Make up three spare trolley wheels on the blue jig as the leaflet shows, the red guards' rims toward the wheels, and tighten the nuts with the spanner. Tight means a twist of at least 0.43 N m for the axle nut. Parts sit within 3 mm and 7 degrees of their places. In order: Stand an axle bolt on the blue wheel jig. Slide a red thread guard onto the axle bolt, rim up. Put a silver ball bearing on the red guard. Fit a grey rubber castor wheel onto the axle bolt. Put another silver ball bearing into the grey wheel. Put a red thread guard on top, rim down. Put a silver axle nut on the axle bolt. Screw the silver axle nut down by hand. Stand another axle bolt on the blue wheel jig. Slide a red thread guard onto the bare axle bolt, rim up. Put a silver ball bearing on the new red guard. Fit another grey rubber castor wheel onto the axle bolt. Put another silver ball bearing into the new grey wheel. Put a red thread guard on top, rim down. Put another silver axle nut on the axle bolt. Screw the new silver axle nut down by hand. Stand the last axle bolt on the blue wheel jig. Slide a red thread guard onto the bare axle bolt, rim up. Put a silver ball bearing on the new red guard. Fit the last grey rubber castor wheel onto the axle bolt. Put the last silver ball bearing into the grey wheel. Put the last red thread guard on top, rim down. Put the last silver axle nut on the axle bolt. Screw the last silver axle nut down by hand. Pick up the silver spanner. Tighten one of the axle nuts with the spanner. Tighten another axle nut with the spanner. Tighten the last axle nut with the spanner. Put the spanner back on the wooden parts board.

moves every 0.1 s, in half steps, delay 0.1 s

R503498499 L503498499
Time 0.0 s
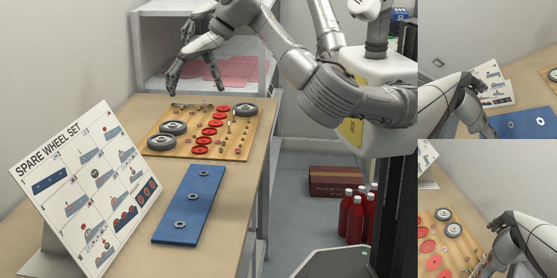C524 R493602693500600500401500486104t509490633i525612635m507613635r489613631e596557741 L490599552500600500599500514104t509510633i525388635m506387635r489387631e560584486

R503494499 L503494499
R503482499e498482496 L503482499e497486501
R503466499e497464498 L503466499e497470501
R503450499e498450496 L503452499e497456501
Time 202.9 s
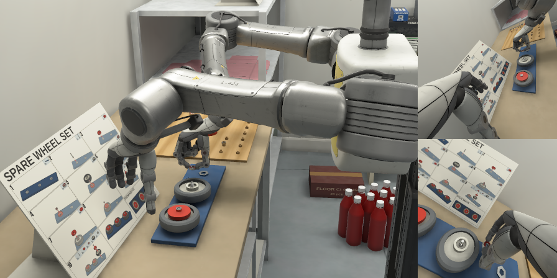C524 R485657552493599489403495523005t517535622i519567624m507547572r489545564e508581634 L464620457500600500555500417104t509510633i525388635m506387635r489387631e556561399

R501496444
R503500462497498501500
R503498476497498501500
R503498488
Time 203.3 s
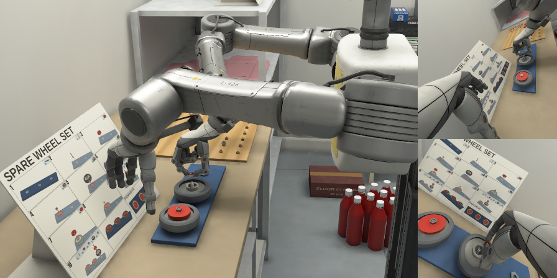C524 R485656543493599489402495521005t517535622i519567624m507547572r489545564e506582626 L464620457500600500555500417104t509510633i525388635m506387635r489387631e556561399

hold
R503498499
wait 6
R502498504
hold
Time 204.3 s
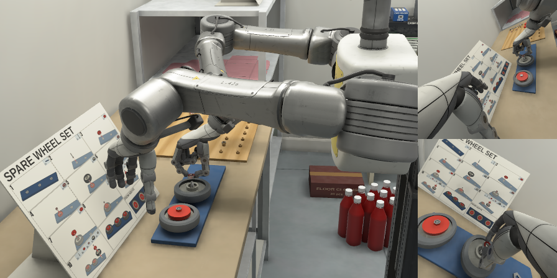C524 R485656542493599488402495521005t517535622i519567624m507547572r489545564e506582625 L464620457500600500555500417104t509510633i525388635m506387635r489387631e556561399

hold
hold
R503502499504500500500
R504504498510500499500
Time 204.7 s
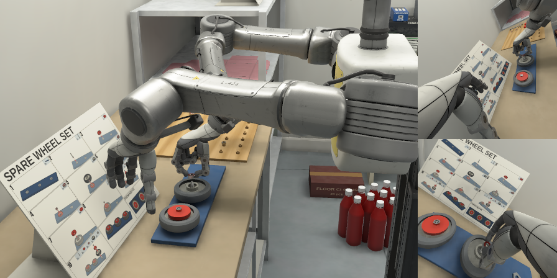C524 R485657542493599489402495521005t517535622i519567624m507547572r489545564e506582625 L464620458500600500555500417104t509510633i525388635m506387635r489387631e556561399

R502504497513500498500
R502504497513500498500
R501508498510500499500
R503514499
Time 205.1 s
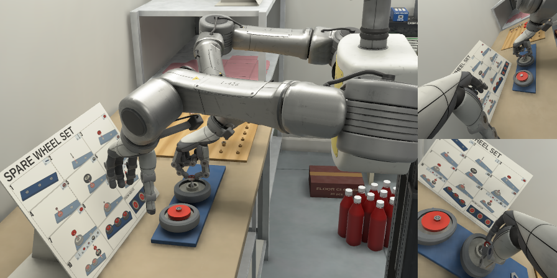C524 R485658541494600498402495520005t517535622i519567624m507547572r489545564e505581619 L464620457500600500555500417104t509510633i525388635m506387635r489387631e556561399

R502516501
R503516502
R502516501
R502514501
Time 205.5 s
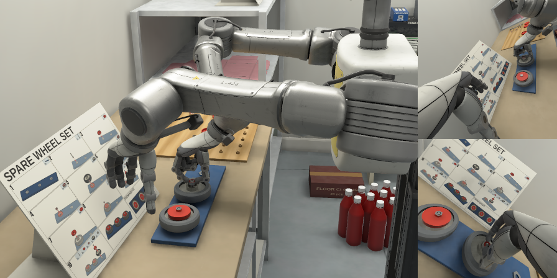C524 R485662542494600498402495520005t517535622i519567624m507547572r489545564e504583619 L464620458500600500555500417104t509510633i525388635m506387635r489387631e556561399

hold
hold
hold
hold
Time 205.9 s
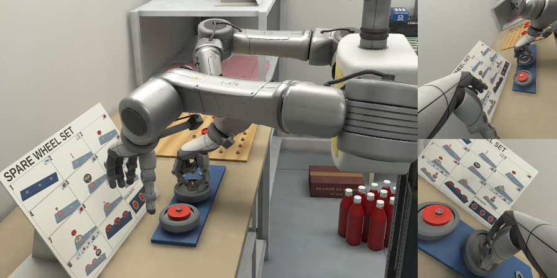C524 R485663541494600498402495520005t517535622i519567624m507547572r489545564e504584618 L464620457500600500555500417104t509510633i525388635m506387635r489387631e556561399

Rt500502500i500498499
R502498501500502500500t500501500i500499500
Rt500499500i500501500
hold
R503496502t500498500i500502500
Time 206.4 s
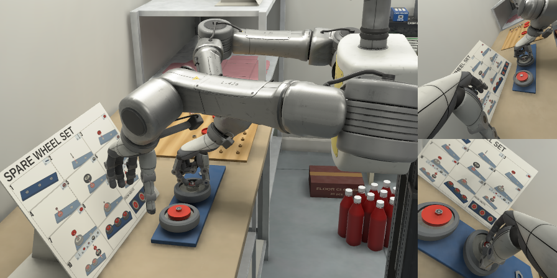C524 R485663541494600498402495521006t517535623i519567624m507547572r489545564e504584618 L464620457500600500555500417104t509510633i525388635m506387635r489387631e556561399

R503492502t499496500i499504500m500500503r500499503
R503478502t499493500i499507500m500500505r500499505
R504464509t499490500i499509500m500500506r500499505
R506456539t498489500i498510500r500499504
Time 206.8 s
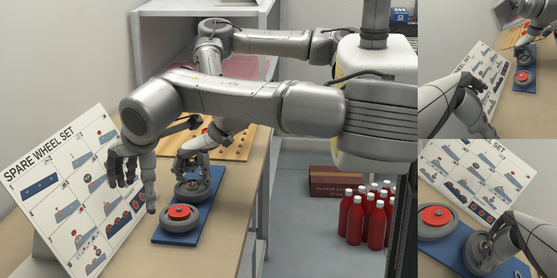C524 R485660542494600498402495521015t516529623i518573624m507547576r489544568e504581619 L464620457500600500555500417104t509510633i525388635m506387635r489387631e556561399

R510458575t498489502i499510502m499500503
R515470601500502500500t498490505i499510505
R517484614501506498500t498490506i500508506m500500501r500500501
R516494618501510498500t498493504
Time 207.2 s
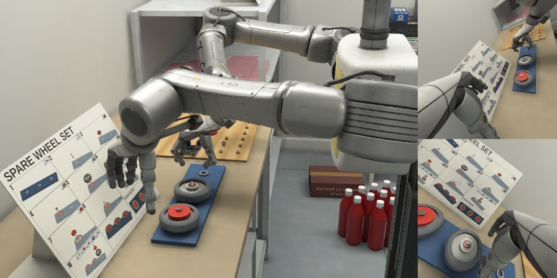C524 R487653557494600498403494522035t514515626i516587628m506547580r489543571e510575637 L464619458500600501555500417104t509510633i525388635m506387635r489387631e556561399

R516498618501512498500t499498501
R516500618501512498500
R518500619502512497500t500501500
R517500621502512497500
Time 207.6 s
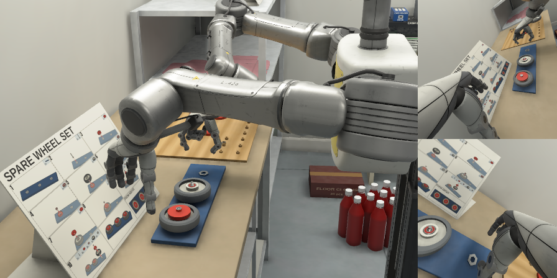C524 R490653581495600498404495529040t513512629i516590631m507547580r489544571e523573658 L464620457500600501555500417104t509510633i525388635m506387635r489387631e556561399

R515500620501512498500
R515498620501512498500
R518498619499512497500
R519498618499512497500
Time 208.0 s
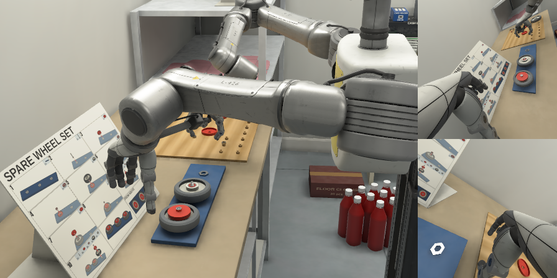C524 R493653605496600499407497537040t513512629i516590631m507547580r489544571e542571677 L464620458500600501555500417104t509510633i525388635m506387635r489387631e556561399

R517498617501510498500
R516500618501510498500
R515500620501512498500
R516498618501512498500
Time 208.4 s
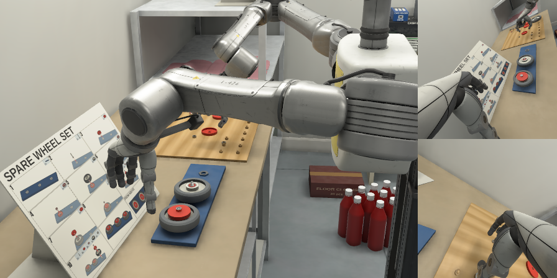C524 R497653629498600499410498544040t513512629i516590631m507547580r489544571e565569690 L464620458500600501555500417104t509510633i525388635m506387635r489387631e556561399

R516498618501512498500e600488529
R516498618501512498500e593486520
R516498618501512498500
R516498618501510498500
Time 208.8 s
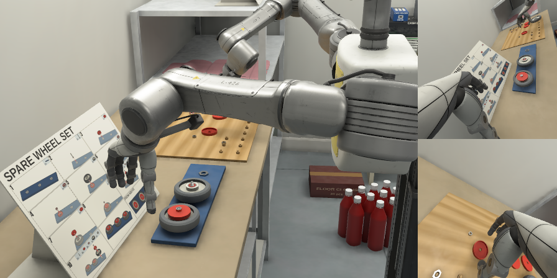C524 R500653653499600500414499551040t513512629i516590631m507547580r489544571e585567694 L464619458500600500555500417104t509510633i525388635m506387635r489387631e556562399

R518502619500510500500
R516506618500510500500
R517512614500508500500
R514524598
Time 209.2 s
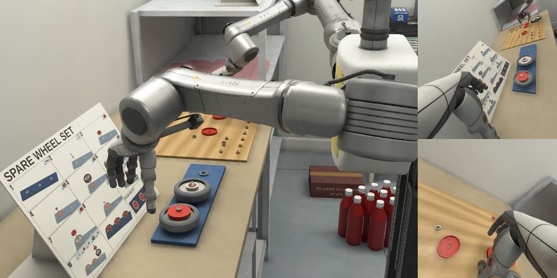C524 R503654677500600499418501557040t513512629i516590631m507547580r489544571e599567695 L465619458500600500555500417104t509510633i525388635m506387635r489387631e556562399

R513532578502502501500
R508532545
R505524519
R501514503
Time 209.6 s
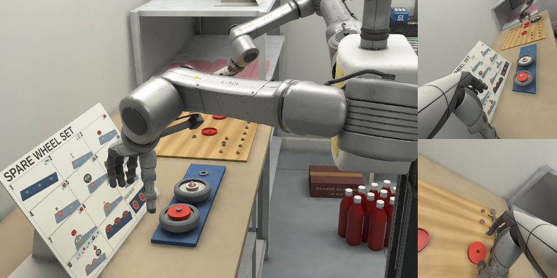C524 R505660691500600500418500558040t513512629i516590631m507547580r489544571e601569696 L465619458500600500555500417104t509510633i525388635m506387635r489387631e556562399

R503506499
hold
hold
hold
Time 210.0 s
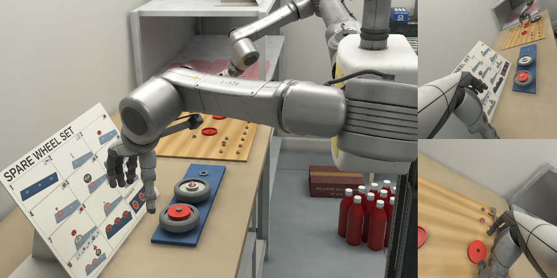C524 R506662692500600500419500558040t513512629i516590631m507547580r489544571e601569696 L465619458500600500555500417104t509510633i525388635m506387635r489387631e556562399

R500500500
hold
R500506500
R503516499
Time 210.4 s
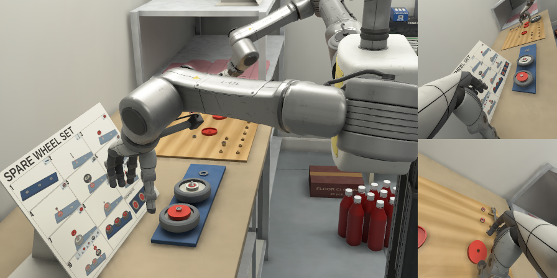C524 R505662692500600500419500558040t513512629i516590631m507547580r489544571e600569696 L464619458500600500555500417104t509510633i525388635m506387635r489387631e556562399

R503532499
R500546500e470510503
R500548500
R500532500
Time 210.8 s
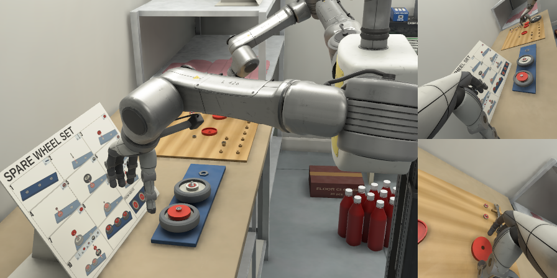C524 R505671692500600500419500558040t513512629i516590631m507547580r489544571e596571696 L464619458500600500555500417104t509510633i525388635m506387635r489387631e556562399

R503518499
hold
R503508499
hold
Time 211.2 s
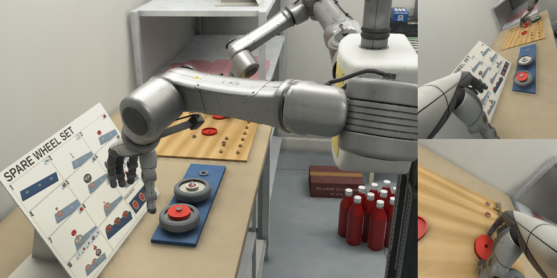C524 R505672692500600500419500558040t513512629i516590630m507547580r489544571e595572696 L465619458500600500555500417104t509510633i525388635m506387635r489387631e556562399

hold
Rt501503497i500497497
Rt502506493i500493493
Rt502510494i500490494
Rt501502497i500498498
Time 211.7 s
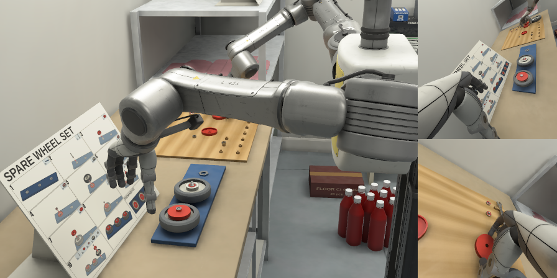C524 R505674692500600500419500558033t514517623i516585625m507547580r489544571e595572697 L464620458500600500555500417104t509510633i525388635m506387635r489387631e556562399

Rt499500503i501497501m500500499r500500499
Rt499502503i501496501m500500497r500500497
Rt500504502i501495499m500500496
Rt500504500r500500497
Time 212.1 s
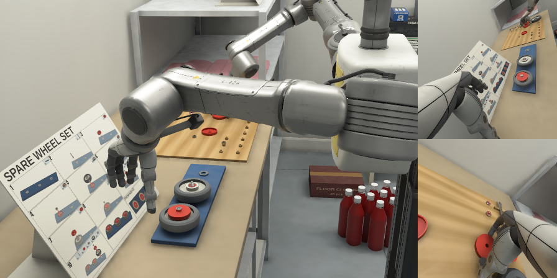C524 R505673692500600500419500558033t514516626i517584626m507547577r489544569e595572697 L465619458500600500555500417104t509510633i525388635m506387635r489387631e556562399

Rt500504499m500500497r500500497
Rt500504499m500500497r500500497
Rt500504500m500500497r500501497
R502494501
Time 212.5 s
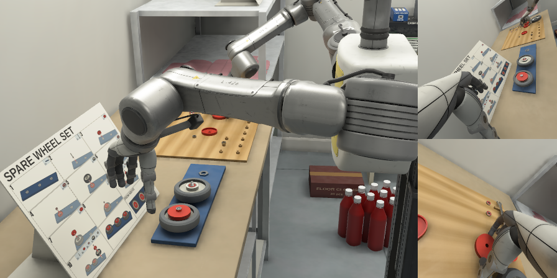C524 R505673692500600500419500558033t514516625i517584625m507547573r489544565e595572697 L464619458500600500555500417104t509510633i525388635m506387635r489387631e556562399

R503482499
R500472488
R498468466
R493474439500498500500
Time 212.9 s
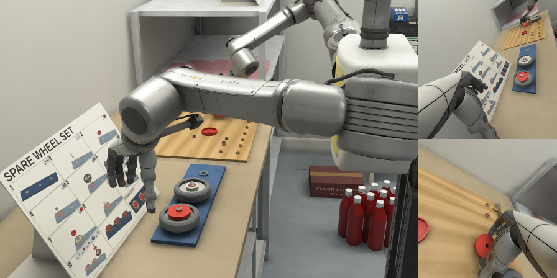C524 R505669689500600500419500558033t514516626i517584625m507547573r489545564e596571696 L465619458500600500555500417104t509510633i525388635m506387635r489387631e556562399

R489484418500494500500
R490494407500492500500
R489498404498492499500
R489498404498492499500e437504492
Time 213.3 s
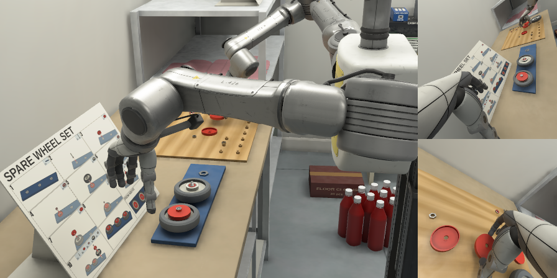C524 R502667671500600500416500554033t514516626i517584625m507547573r489545564e589572696 L464619458500600500555500417104t509510633i525388635m506387635r489387631e556562399

R489498404500492500500
R489498404501492498500
R490500402499492497500t500505499i500497500m500501499r500501499
R489500404498492499500
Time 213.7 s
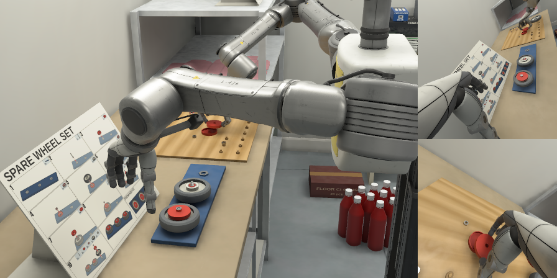C524 R500667651501600500413501550034t514516626i517584625m507547572r489545564e575573694 L464619458500600500555500417104t509510633i525388635m506387635r489387631e556562399

R489500404500492500500
R491498405500492500500e412512467
R489498404498492499500
R489498404498492499500
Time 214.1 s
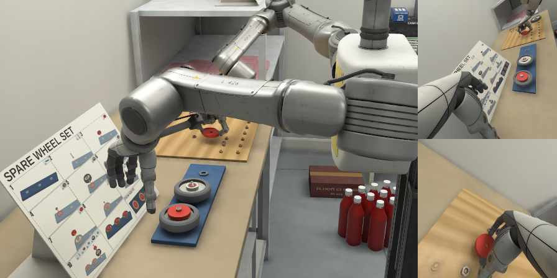C524 R497667632501600500411501545034t514517625i516585625m507548572r489546563e558576688 L464619458500600500555500417104t509510633i525388635m506387635r489387631e556562399

R491500405500492500500
R491500405500492500500
R489498404500492500500
R489498404498492499500
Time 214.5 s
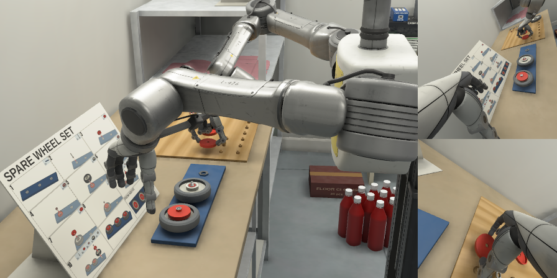C524 R494667612501600500408501540034t514517625i516585625m507548572r489546563e540580678 L464619458500600500555500417104t509510633i525388635m506387635r489387631e556562399

R491500405498492499500e423514431
R491500405500492500500
R491498405500492500500
R491496405498492499500
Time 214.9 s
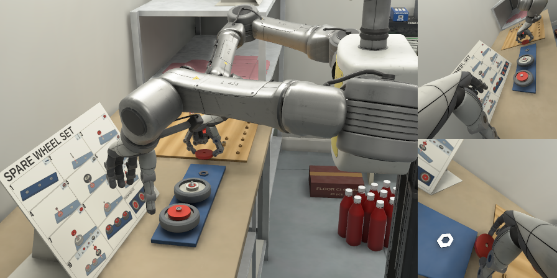C524 R491667592502600500406502535034t514517625i516585625m507548572r489546563e525583663 L464620457500600500555500417104t509510633i525388635m506387635r489387631e556562399

R490492407498492499500
R490484409499492502500
R490474409499490502500
R491466412500492500500
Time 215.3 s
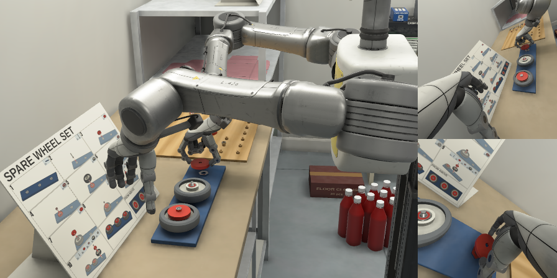C524 R489664573502600500404502529034t514517625i516585625m507548572r489546563e514584647 L464620457500600500555500417104t509510633i525388635m506387635r489387631e556562399

R493458413498492499500
R492460415497492501500
R490468414497492501500
R491480419500492500500
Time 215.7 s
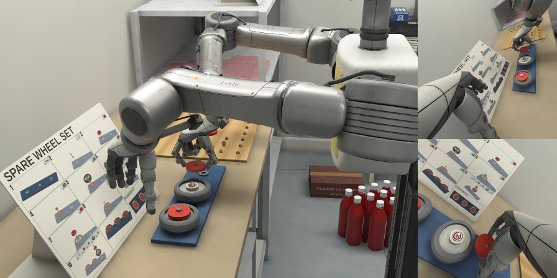C524 R486657555503600499403503524034t514517625i516585625m507548572r489546563e508581632 L464620457500600500555500417104t509510633i525388635m506387635r489387631e556562399

R494490430500494500500
R497498449499496502500
R498498468497496501500
R500498486
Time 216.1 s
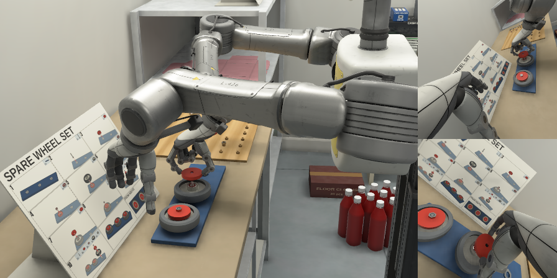C524 R484656543503600500402503521034t514517625i516585625m507548572r489546563e505581622 L464620457500600500555500417104t509510633i525388635m506387635r489387631e556562399

R501498494
hold
hold
hold
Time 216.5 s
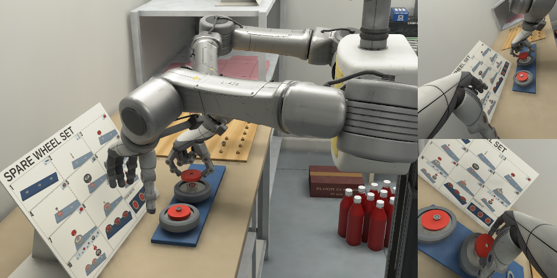C524 R484656542503600499402503520034t514517625i516585625m507548572r489546563e505581621 L464620457500600500555500417104t509510633i525388635m506387635r489387631e556562399

hold
R503510502498500499500
R503520502496500500500
R502524504
R501520503
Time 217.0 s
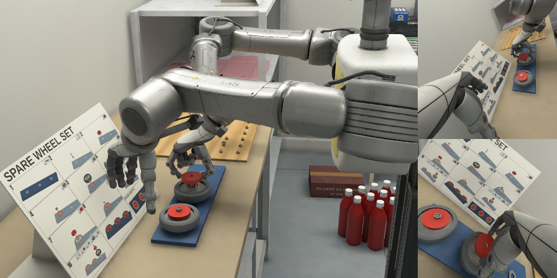C524 R485659542503600497402504520034t514517625i516585625m507548572r489546563e505584622 L464620457500600500555500417104t509510633i525388635m506387635r489387631e556562399

R502518501
R503514499
hold
hold
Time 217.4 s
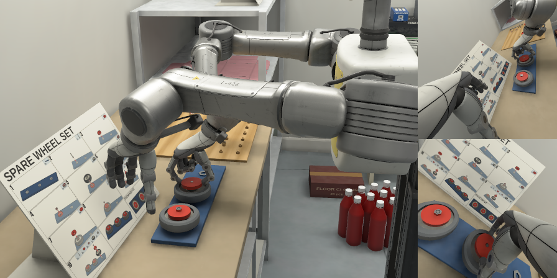C524 R484663542503600497402504520034t514517625i516585625m507548572r489546563e505586621 L464620457500600500555500417104t509510633i525388635m506387635r489387631e556562399

R502498504
hold
hold
R502498501500502500500t500503500
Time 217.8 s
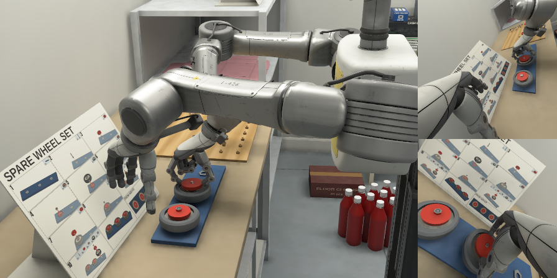C524 R484663542503600497402504520034t514517625i516585625m507548572r489546563e505586622 L464620457500600500555500417104t509510633i525388635m506387635r489387631e556562399

Rt500501500i500499500
R502498501500502500500t500500501i500500501
Rt500499501i500501501
R502496501i500501501
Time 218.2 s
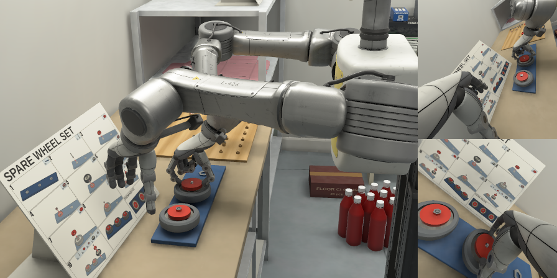C524 R484663542503600497402504521035t514515626i516586626m507548572r489546563e505586621 L464620457500600500555500417104t509510633i525388635m506387635r489387631e556562399

R503492502i500501501
R503480502t500499501i500503503
R504466509m500500502r500499502
R512458538t500498501m500499505r500499505
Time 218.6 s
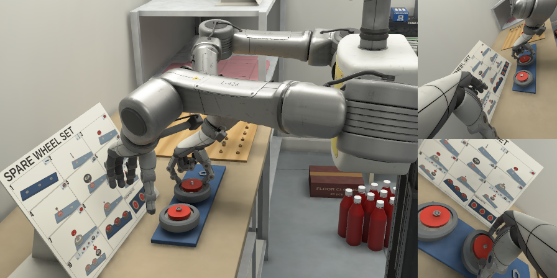C524 R484659543503600497402504521038t513514627i516589629m507548572r489545564e505583622 L464620457500600500555500417104t509510633i525388635m506387635r489387631e556562399

R521458569500502500500m500499506r500499505
R527470597502512501500m500499505r500499505
R532484609502522501500m500500503
R534496613502530501500m500500502
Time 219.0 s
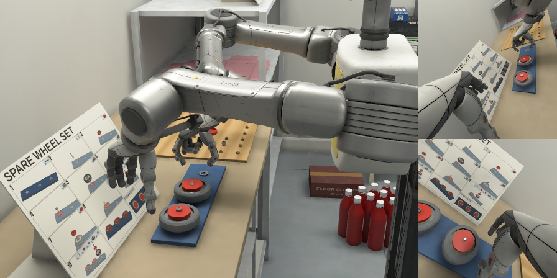C524 R489653560502600497404503529038t513513628i516589629m507547579r489544570e510578637 L464619458500600500555500417104t509510633i525388635m506387635r489387631e556562399

R532498612504532500500r500500501
R531500613504532500500
R533500614504530500500
R535500615504530500500
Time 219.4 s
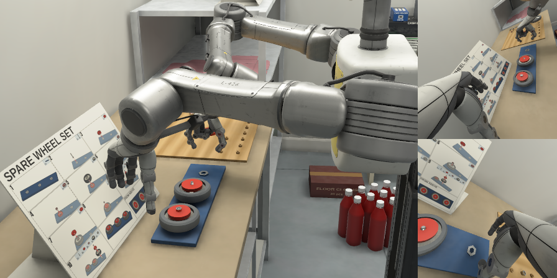C524 R495653582500600498413501549038t513513628i516589629m507547580r489544571e519576653 L464620457500600501555500417104t509510633i525388635m506387635r489387631e556562399

R533500614504530500500
R531502613503530502500
R533502614503530502500
R534508613504528500500
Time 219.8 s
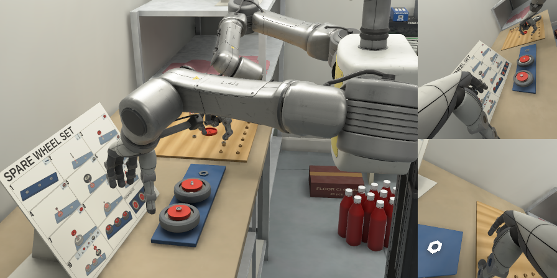C524 R502653605499600500425499566038t513513628i516589629m507547580r489544571e532575669 L464620457500600501555500417104t509510633i525388635m506387635r489387631e556562399

R532516609503522499500
R527528594502514501500
R522534575
R513532543
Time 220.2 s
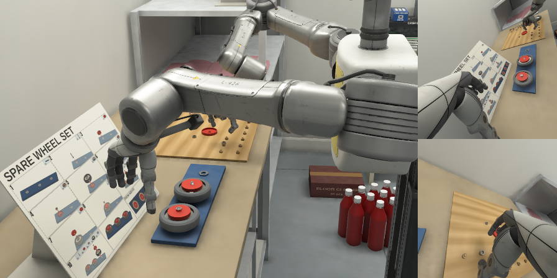C524 R507658624498600501432498573038t513513628i516589629m507547580r489544571e547577682 L465619458500600500555500417104t509510633i525388635m506387635r489387631e556562399

R506524518
R502514504
R502506501
R503502502
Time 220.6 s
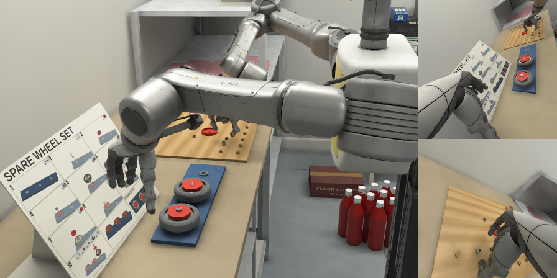C524 R508662626498600501432498573038t513513628i516589629m507547580r489544571e549578683 L464620457500600500555500417104t509510633i525388635m506387635r489387631e556562399

hold
hold
hold
R502512501t500502498i500498498
R503526502t501505495i500494495
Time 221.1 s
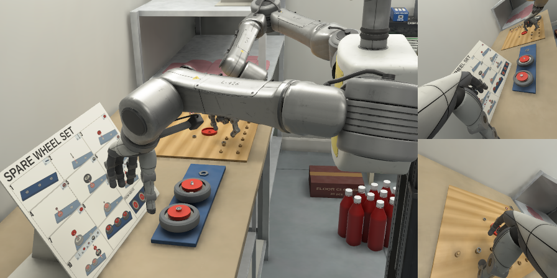C524 R508662627498600501432498573038t513513628i516589629m507547580r489544571e548579683 L464620458500600500555500417104t509510633i525388635m506387635r489387631e556562399

R503542502500498500500t502508495i501492495
R503548502t502509497i501491497
R503540502t501508499i501490499
R503524502500500500500i500494500
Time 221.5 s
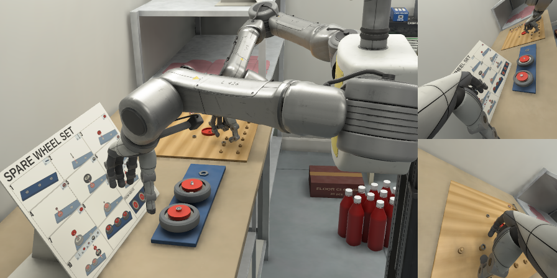C524 R508671627499600501431498573024t515523622i517578624m507547580r489544571e547585683 L464620458500600500555500417104t509510633i525388635m506387635r489387631e556562399

R502512501t501503500i501495500
R502504501t500503500i500497500
Rt500504500
Rt500502499i500497499
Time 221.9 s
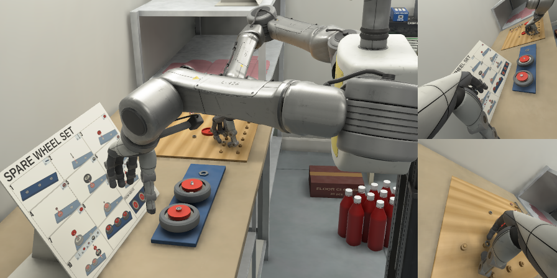C524 R508673627499600502431498573016t516527622i518572624m507547580r489544571e546586683 L464620458500600500555500417104t509510633i525388635m506387635r489387631e556562399

Rt500504499i501495498m500500497r500500498
Rt500501500i500499500m499500500r500500501
Rt500503500i500498500m499500500r500500499
Ri500499501m500500502r500500501
Rt501504500i501496500
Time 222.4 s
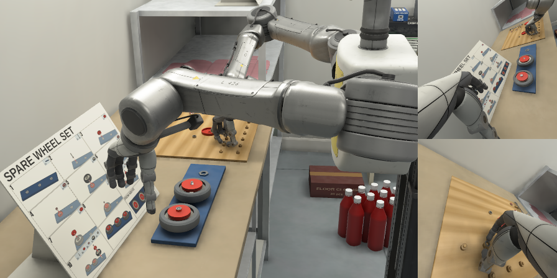C524 R508673627499600501432498573009t517532622i518569623m506547579r489544571e546586683 L464620458500600500555500417104t509510633i525388635m506387635r489387631e556562399

Rt501504500i501495500
Rt500504500i500495500
Rt501504500i500496500
Rt500504500i500495500
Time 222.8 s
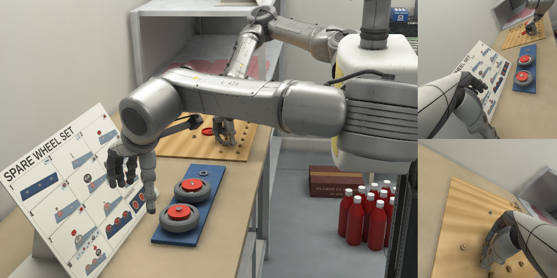C524 R508673627499600501432498573002t517537622i519563624m507547580r489544571e546586683 L464620458500600500555500417104t509510633i525388635m506387635r489387631e556562399

Rt499500500i500499499
Rt500503499i501496498m500500499r500500499
Rt500507497i501492496m500500497r500500497
Rt501509497i502491496m500500496
Rt501508497m500500496r500500497
